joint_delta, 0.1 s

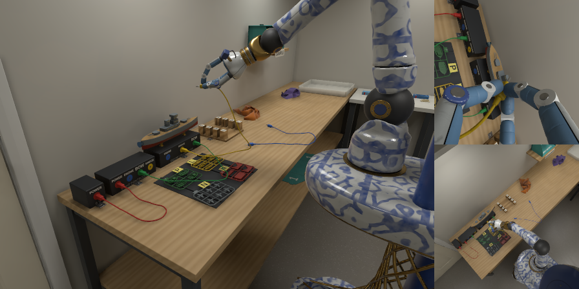R joints 15 7 12 124 -82 -25 124, 594 75 331, 75 39 -53, 63 -66 41, 5, tips 0 -14 146, 4 2 145, -11 8 146. Torso joints 576. Base. Camera 49 826 514, 51 -76 -41, -83 -55 0

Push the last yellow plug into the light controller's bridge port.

R419518506499793593289495t500508496i497498499m508491494 B500500500
